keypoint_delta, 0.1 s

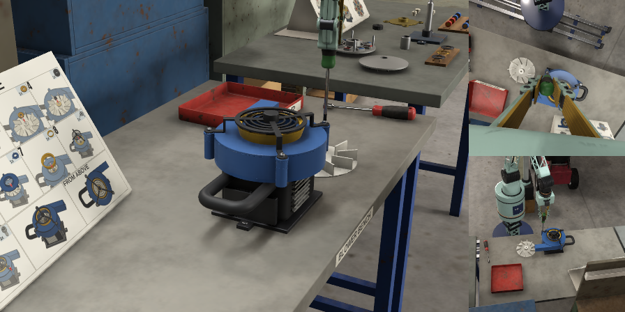R 168 287 1192, 0 100 0, -31 0 -95, 30. Base. Camera 603, 0 40 92, 100 0 0

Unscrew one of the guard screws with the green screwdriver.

R501494500490500471508500528 B500500500
